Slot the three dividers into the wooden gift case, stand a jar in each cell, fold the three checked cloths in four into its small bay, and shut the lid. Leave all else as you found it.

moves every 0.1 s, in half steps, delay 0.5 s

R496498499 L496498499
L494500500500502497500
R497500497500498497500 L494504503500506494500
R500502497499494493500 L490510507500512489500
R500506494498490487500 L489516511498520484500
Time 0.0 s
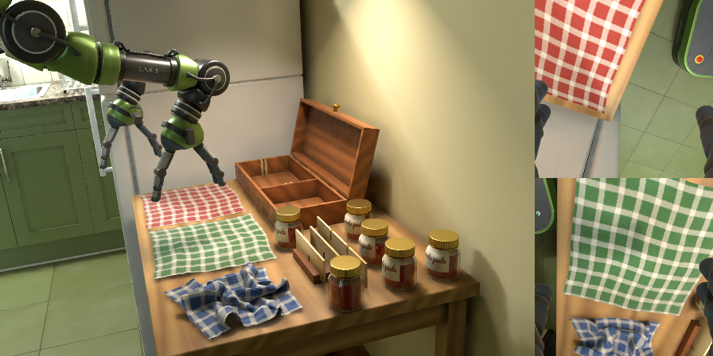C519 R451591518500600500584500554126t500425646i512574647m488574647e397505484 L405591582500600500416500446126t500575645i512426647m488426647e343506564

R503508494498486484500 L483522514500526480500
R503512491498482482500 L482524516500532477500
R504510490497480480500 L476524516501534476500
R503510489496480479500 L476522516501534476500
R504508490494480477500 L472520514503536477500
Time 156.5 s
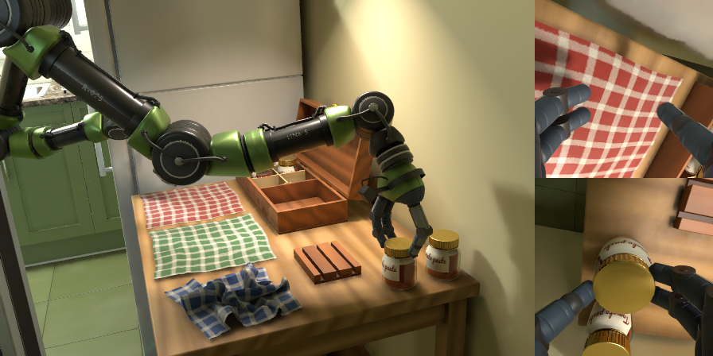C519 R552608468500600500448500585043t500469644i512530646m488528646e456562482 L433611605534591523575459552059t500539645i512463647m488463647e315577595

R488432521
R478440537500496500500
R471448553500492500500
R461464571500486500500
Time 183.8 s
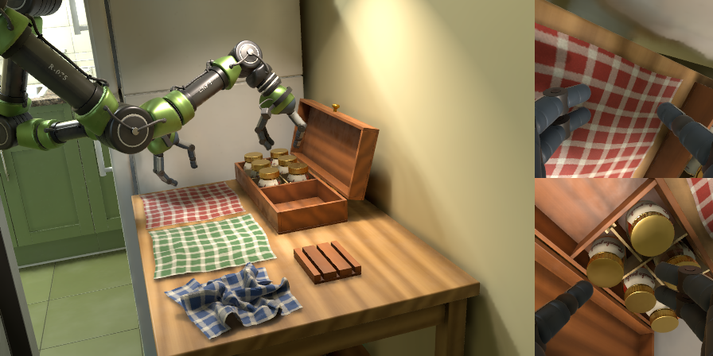C519 R504587582507598518405500532055t500464645i512535646m488535646e419557526 L433611605534591522575459552059t500539645i512463647m488463647e318571608

R497456497e500458500 Le504460499
R497462497e500462500 Le504466499
R499468499e501470501 L497498497e504472499
R499476499e501478501 L497496497e504480499
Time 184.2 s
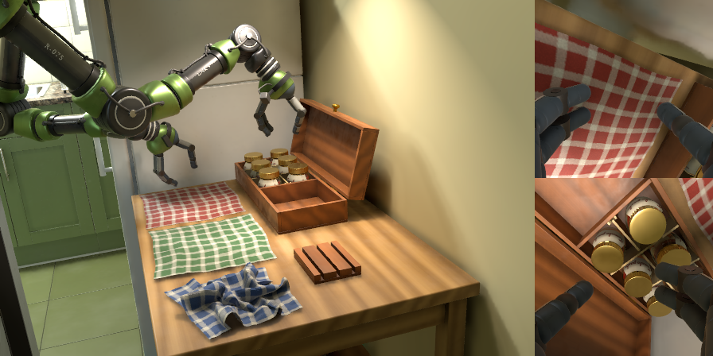C519 R504578582507598518405500532055t500464645i512535646m488535646e419548526 L433611605534591522575459551059t500539645i512463647m488463647e318562608

hold
hold
hold
R497498497i500499500 L499498499t500499500i500501500m500501500
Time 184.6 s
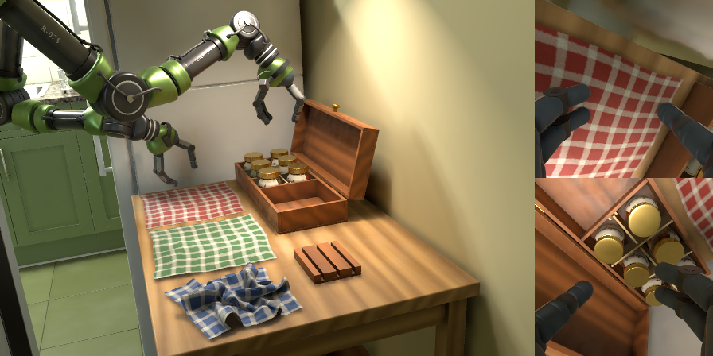C519 R504571582507598518405500532055t500464645i512535646m488535646e419541526 L433611605534591522575459552059t500539645i512463647m488463647e318555608

R489502494500496500500t500502500i500498500m500498500
R477512489497492500500t500506500i500495500m500495500 L499500499500502503500
R457526484494484500500t500503500i500497500m500498500 L499500499497504506500t500494499i500504499m500504499
R439540477493478501500t500509499i500492499m500493499 L500502500496508510500t500497500i500503500m500503500
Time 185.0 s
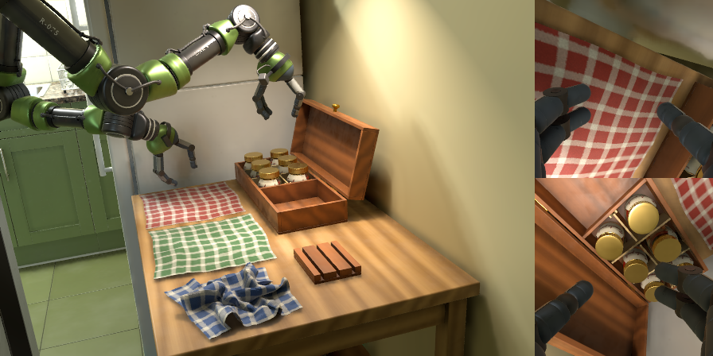C519 R504568582507598518405500532055t500464645i512535646m488535646e419538526 L433611605534591522575459552059t500539645i512463647m488463647e319552608

R422552471493472501500t500499500i500501500m500500501 L500502500493510513500t500492499i500506499m500506499
R412558470490470502500t500499500i500500501 L500504500493512516500t500499500i500502500m500502500
R408562469490468502500t500497501i500502501m500502501 L500504500492514517500t500495500i500503500m500504500
R408562469490468502500t500500501i500499500m500499500 L500504500492514517500t500500501i500499501m500500501
R409562467490468502500t500504500i500496499m500496499 L501504501492514517500t500501501i500500501
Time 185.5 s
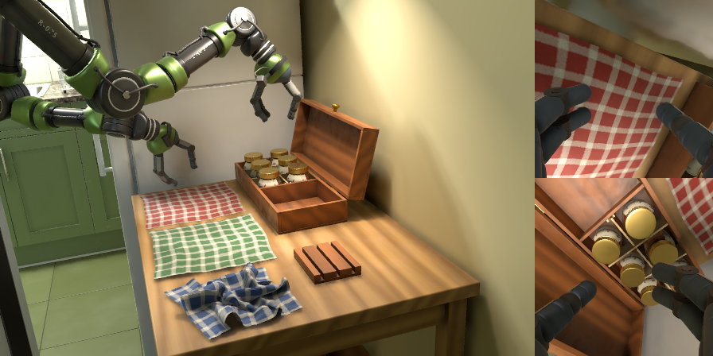C519 R501570581506598517404501529048t500467645i512532646m488532646e416540524 L433611605533592522576460551056t500537645i512464646m488464647e319552607

R409562467490466502500t500502501i500498500m500498500 L503504500492514517500t500501500m500500501
R409562467489466503500t500505499i500495499m500495499 L503504500490514519500i500502500m500501500
R409562467489466503500t500501500i500500501m500499500 L500506500492514520500t500498500i500503500m500503500
R409562467490468502500i500500501 L500506500492514520500t500495499i500504499m500504499
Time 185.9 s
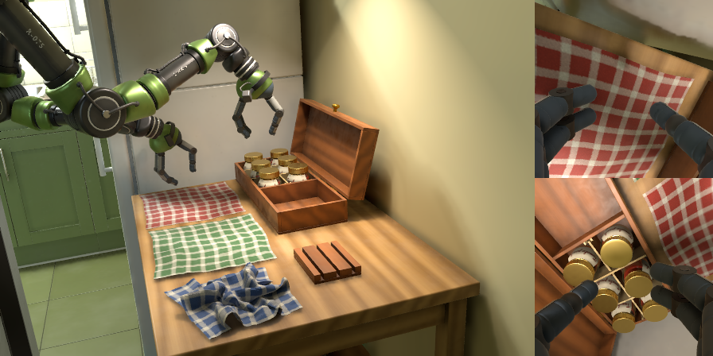C519 R488579577503599512401501513047t500468645i512531647m488532647e406548518 L432612605526595516582469547047t500532645i512468646m488468646e319553604

R412562470490470502500t500499500i500501500 L500506500493514518500t500498500i500503500m500503500
R418564473493476501500t500499500 L500506500492514517500t500494499i500505499m500505499
R426564475494482503500 L501506501492514517500t500501500i500501500m500501500
R435568478 L499510501493512516500m500499500
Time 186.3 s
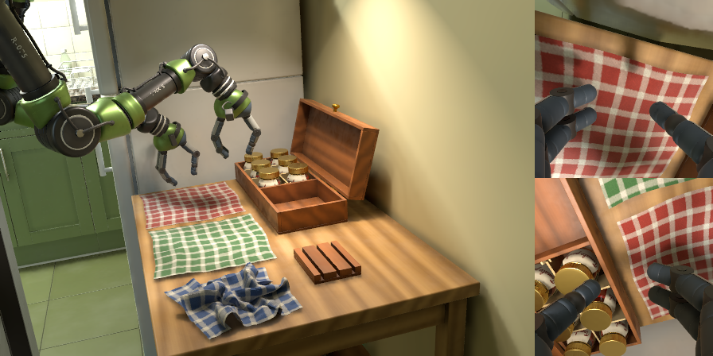C519 R473589571500600507400501494041t500471646i512528646m488529647e394555509 L433613605518598510589480542047t500532645i512468647m488468647e322554600

R443568481499494501500 L501512501493510513500
R453566485 L500516500496508510500
R462560488 L499520499496506507500
R472552492 L499520499i500499500
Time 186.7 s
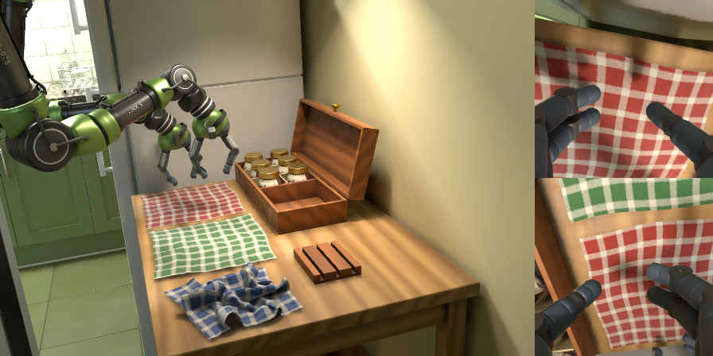C519 R459600566499600501403499477040t500471645i512528647m488528646e383558500 L433614605508600504593491535039t500528645i512472646m488472647e326556597

R482546493 L497520500
R491532497 L497516500
R496522499 L497510500
hold
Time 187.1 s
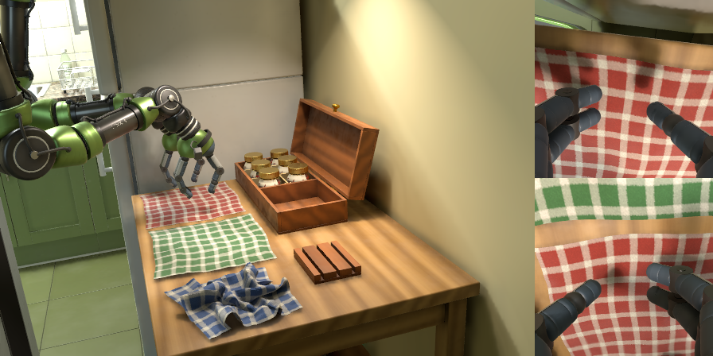C519 R449611563498600499404498472040t500471645i512528646m488528646e377559494 L433617606500600500596500529040t500529645i512472646m488472647e330557596

hold
L499500499
R499500499
hold
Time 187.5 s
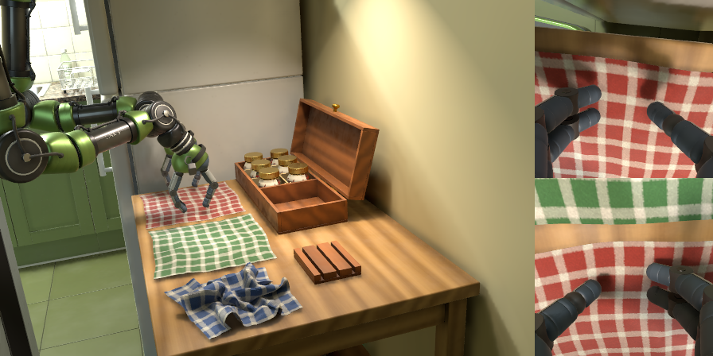C519 R445619562498600499404497472040t500471645i512528646m488528646e375560491 L433620606498600499596502528041t500529645i512472646m488472647e331557596

hold
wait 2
R499500501
hold
hold
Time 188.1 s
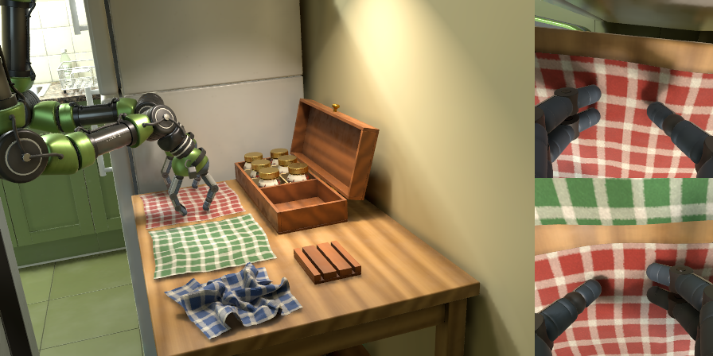C519 R445621562498600499404498472040t500471645i512528646m488528646e375560491 L433621606498600499596502528041t500529645i512472646m488472647e331557596

hold
R497502500 L499502499
R497506500 L499506499
R499510499 L497510500
R499512499 L497512500
R499512499 L497512500
R499510499 L499512499
R499506499500500497500
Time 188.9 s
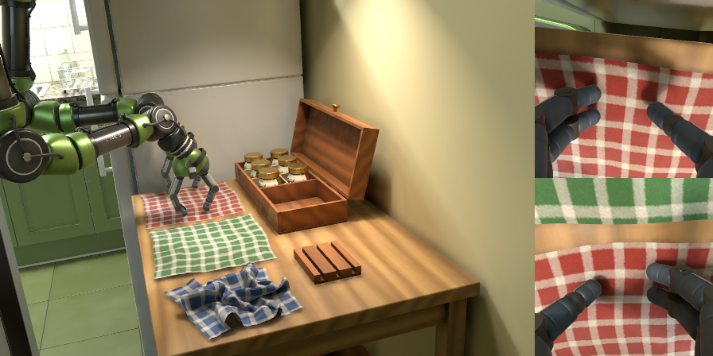C519 R445621563498600499404498472040t500471645i512528646m488528646e375560492 L433621606498600499596502528041t500529645i512472646m488472647e331557596

Lt500500501
Rt500499501 Lt500501501
hold
hold
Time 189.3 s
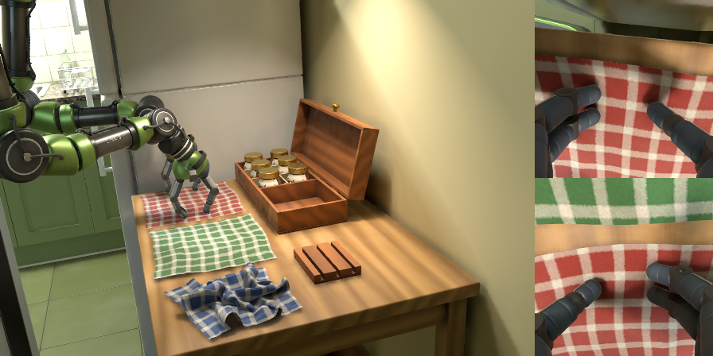C519 R445623563498600499404498472040t500471645i512528646m488528646e375560492 L433623606498600499596502528041t500529645i512472646m488472647e331557596

Rt500504500i500497500m500497500 Lt500496500i500503500m500503500
Rt500514496i500489498m500489498 L497502497t500486496i500511497m500511497
Rt500525491i500481495m500481495 Lt500475491i500519495m500520494
Rt500529487i500477492m500476492 L496502499501500501500t500471487i500523492m500523492
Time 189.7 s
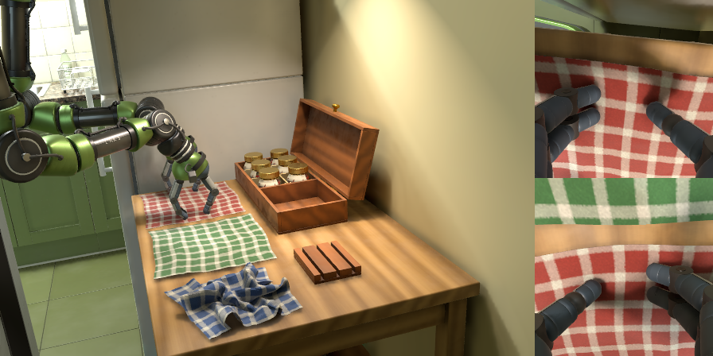C519 R446623563499600500404499472040t500471645i512528646m488528646e375560492 L433623606499600499596502528040t500529645i512471646m488471647e332557596

Rt500522490i500481493m500480493 Lt500479490i500519494m500519494
R497496500t500485507i500509504m500510504 Lt500515508i500491505m500491505
L499498499
Rt500484508i500511505m500511505 Lt500516508i500489505m500489505
Rt500494503 Lt500506503
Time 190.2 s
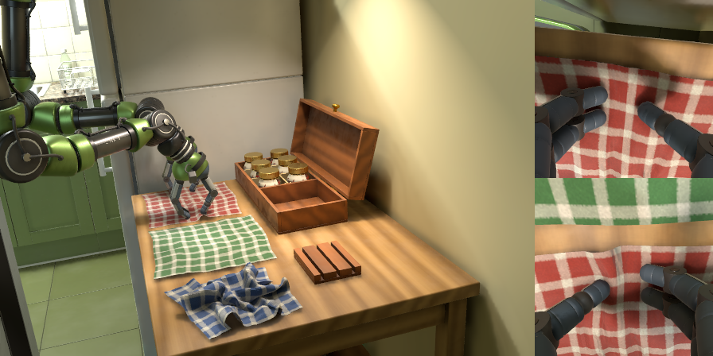C519 R446624563499600500404499472018t500484642i512519645m488519645e375560491 L433624606498600499596502528018t500516642i512481644m488481644e331557596

R499500499m500501501 Lt500504502i500498501m500498501
Rt500509497i500493498m500493498 Lt500499500i500502500m500502500
Rt500519491i500484494m500484494 Lt500487495i500512496m500512496
Rt500527486i500478491m500478491 Lt500477488i500520492m500520492
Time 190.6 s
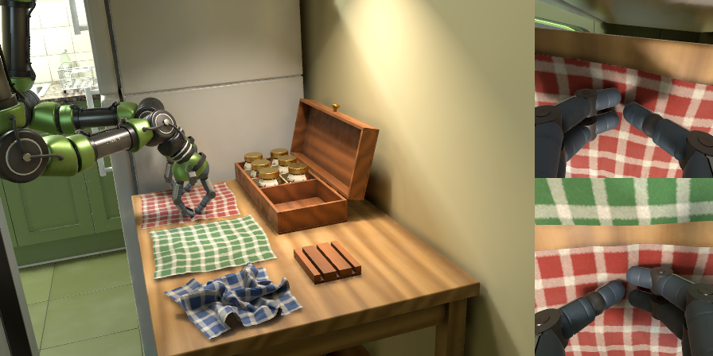C519 R445624563499600499404499472011t500486642i512515644m488515645e375560491 L433624606498600500596502528011t500513643i512486645m488486645e331557596

Rt500518491i500484494m500484494 Lt500478489i500518492m500518492
Rt500507498i500492498m500492498 Lt500511506i500492504m500492504
Rt500502501i500496500m500496500 Lt500514508i500491505m500491505
Rt500501502i500497500m500497500 Lt500510505i500495503m500495503
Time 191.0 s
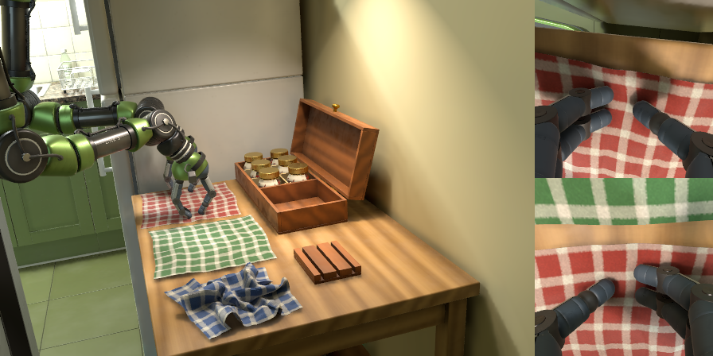C519 R445623563499600499404499472012t500486643i512515645m488515645e375560491 L433623606498600500596502528016t500516644i512483646m488483646e331557596

Rt500503500i500495499m500496499 Lt500502503i500499502m500500502
Rt500508497i500492497m500492497 Lt500493497i500505498m500506498
Rt500506498i500493498m500493498 Lt500482491i500514494m500514494
Rt500504499i500495499m500496498 Lt500477487i500519491m500518491
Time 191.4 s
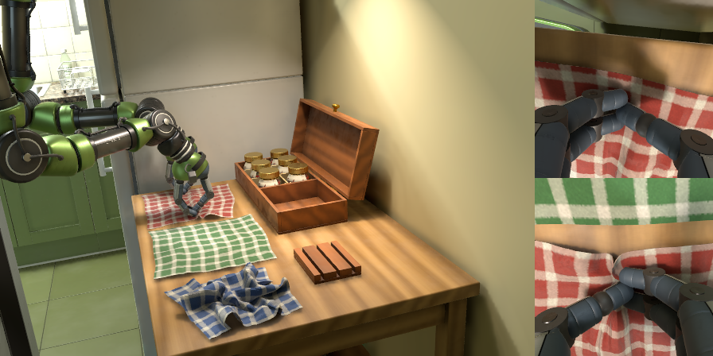C519 R445623563499600499404499472000t500499638i512505642m488504643e375560491 L433624606498600500596502528000t500506641i512492644m488492644e332557596

Rt500501500i500497499m500498499 Lt500487493i500511495m500511495
Rt500509496i500491496m500492496 Lt500490495i500509496
Rt500517489i500484492m500484492 Lt500506506i500498504m500498504
Rt500518488i500483491m500483491
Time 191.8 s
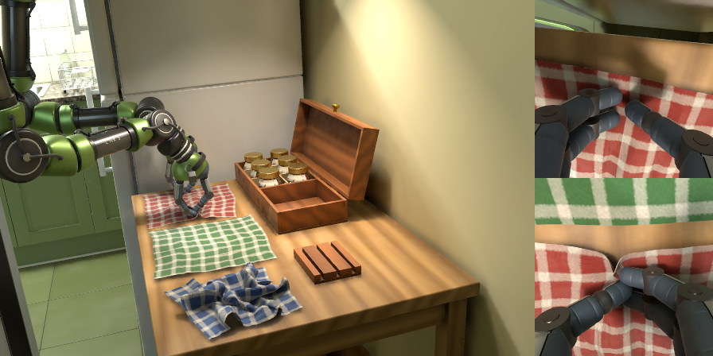C519 R445623563499600499404499472000t500498640i512505643m488504644e375560491 L433624606498600500596502528000t500508643i512491645m488492645e332557596

Lt500504504i500500502m500500502
Rt500516490 Lt500499502i500503501m500503501
Ri500484492 Lt500497501i500504501m500504501
Lm500504500
Lt500490495i500509496m500509496
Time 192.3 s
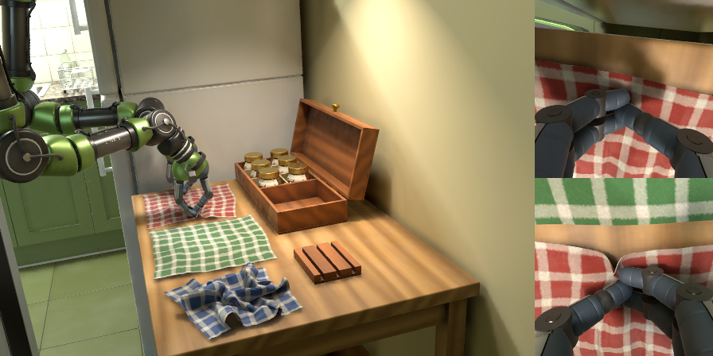C519 R445623563499600499404499472000t500499641i512505644m488503644e375560491 L433624606498600500596502528000t500502641i512496644m488496644e332557596

Lt500478487i500518490m500518490
Lt500471479i500525485m500525485
Lt500473481
Lt500475483i500522487
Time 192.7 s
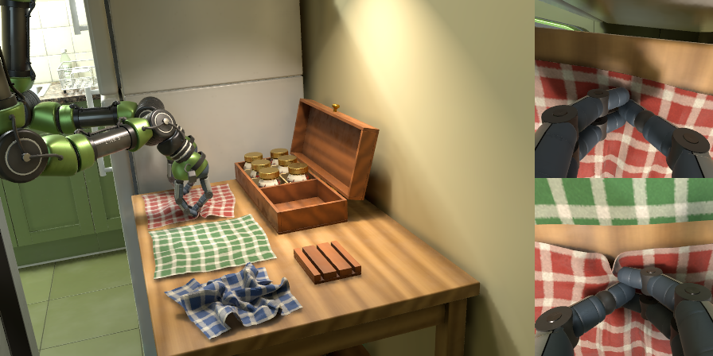C519 R445623563499600499404499472000t500501639i512503643m488502643e375560491 L433623606498600500596502528000t500504646i512496647m488496647e332557596

Lt500477484m500520488
hold
hold
hold
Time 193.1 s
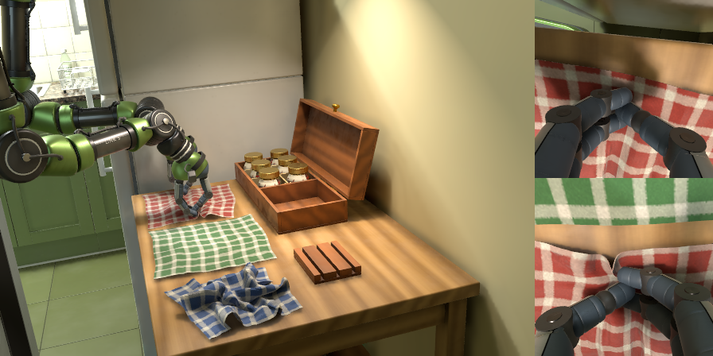C519 R445623563499600499404499472000t500501639i512503644m488502643e375560491 L433623606498600500596502528000t500500643i512499646m488499646e331557596

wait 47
R499498499 L499494499
R499494499 L499490499
R499488499 L499484499
R499482499 L499482499
R499480499 L499480499
R499478499 L497480500t500507503i500494502m500494502
R499480499 L497482500t500508503i500493502
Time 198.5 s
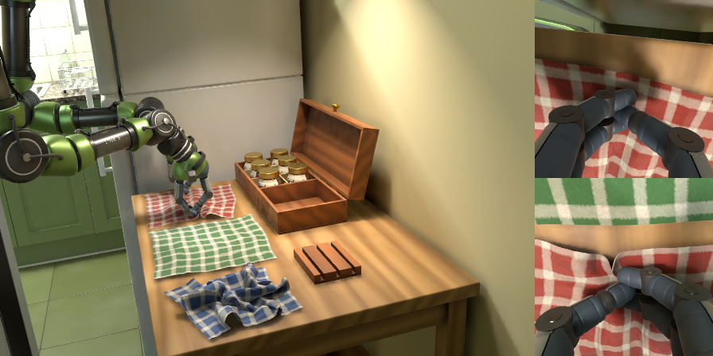C519 R445623563499600499404499472000t500501639i512503644m488502643e375560491 L433623606498600500596502528000t500498642i512502645m488502645e331557596

R499484499 L497484500m500494502
L499488499
R497494500 Lt500505501m500497500
Lt500506502m500497501
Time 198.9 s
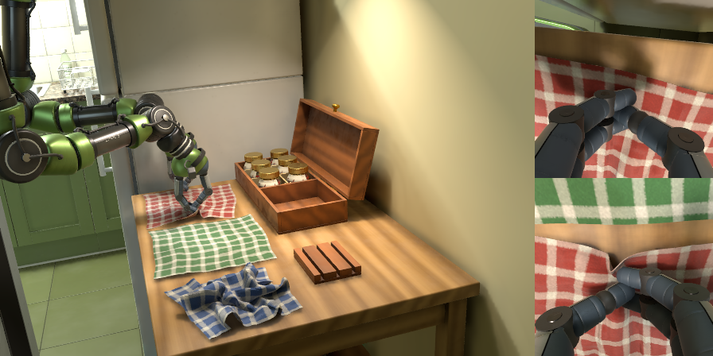C519 R445621562499600499404499472000t500501639i512503643m488502643e374560491 L433621606498600500596502528000t500498642i512502645m488502645e331557596

Lt500506501m500497501
Lt500505501i500497501m500497501
hold
hold
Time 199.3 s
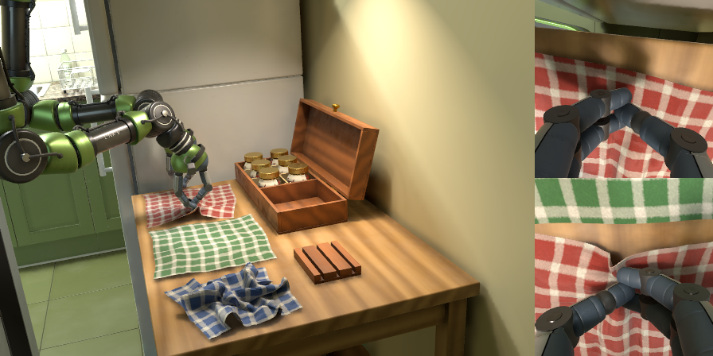C519 R445618562499600499404499472000t500501639i512503643m488502643e374560491 L433618606498600500596502528000t500500643i512498646m488498646e331557596

hold
R499506499 L499504499i500496501m500496501
R499510499 L499510499t500505501
R499516499t500509495i500491495m500492495 L499516499t500509502i500492502m500492502
R499516499t500496502i500502500m500503500 L499516499t500512503i500489503m500489503
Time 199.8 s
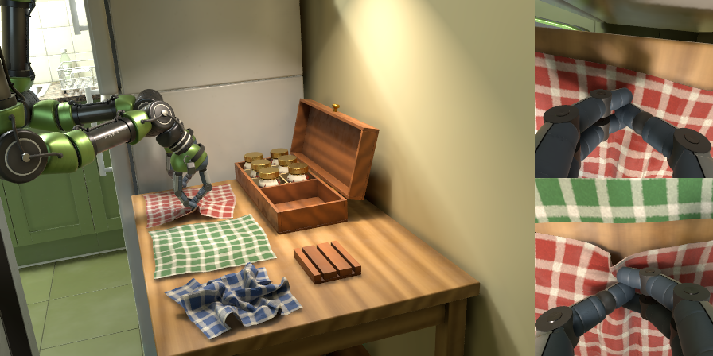C519 R445618563499600499404499472000t500501639i512503643m488502643e374560491 L433618606498600500596502528000t500501642i512499645m488499645e331557596

Rt500478506i500518503m500519503 L500512500t500523503i500478503m500478503
Rt500472506i500520503m500524503 Lt500527502i500474501m500474501
Rt500475504i500522502m500522502 L497502500t500520501m500480500
Rm500513501
Lt500503501i500496500m500496500
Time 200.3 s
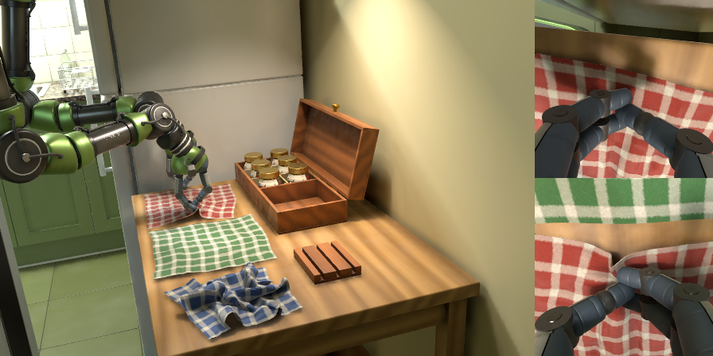C519 R445620563499600499404499472000t500500640i512503644m488502643e374560491 L433620606498600500596502528000t500503641i512498645m488497645e331557596

hold
Ri500501500 L499498499t500499500m500501499
Li500501499
Lt500499500
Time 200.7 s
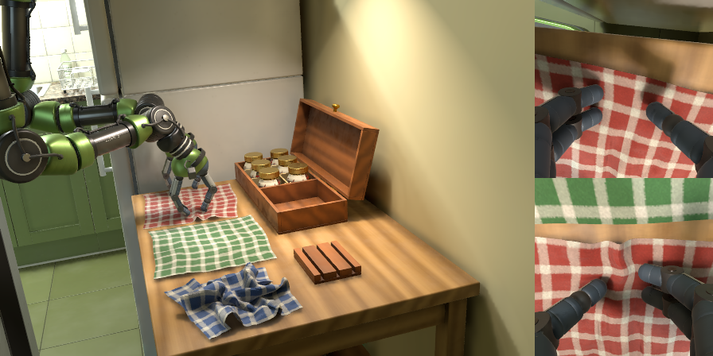C519 R445621563499600499404499472034t500474646i512524647m488525646e374560491 L433621606498600500596502528042t500530645i512472647m488471648e331557596

hold
Lt500499500i500501500m500501500
hold
Lt500499500
hold
R493500496 L503498500
R484500487500500503500 L511498500499500499500
R480504486 L516502501
R484508487 L511506500
R491510494 L506510500
R496510499 L500510500
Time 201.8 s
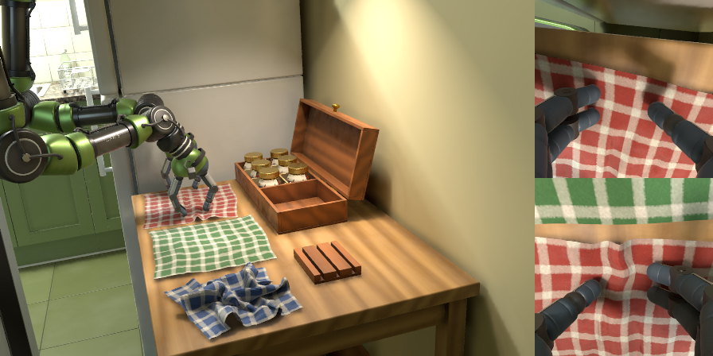C519 R445621562499600499404499472041t500471645i512529646m488528647e374560491 L433621606498600500596502528042t500530645i512471647m488471647e331557596

hold
hold
L499500499
hold
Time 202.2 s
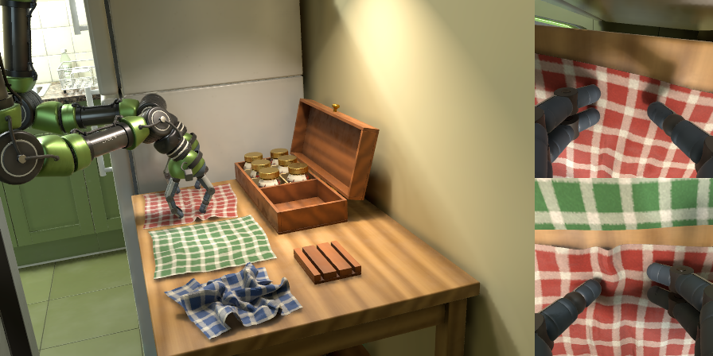C519 R443622561497600499404497472041t500471645i512529646m488528647e373560489 L435622606498600499596502528042t500530645i512471647m488471647e333557596

hold
Rt500503499i500497499m500497499 Lt500498500i500502500m500502500
Rt500512497i500491498m500491498 Lt500489497i500509498m500509498
Rt500522492i500483495m500483495 L499500499499500501500t500477493i500518495m500518495
R499500499t500528488i500478493m500477492 Lt500471488i500524492m500524492
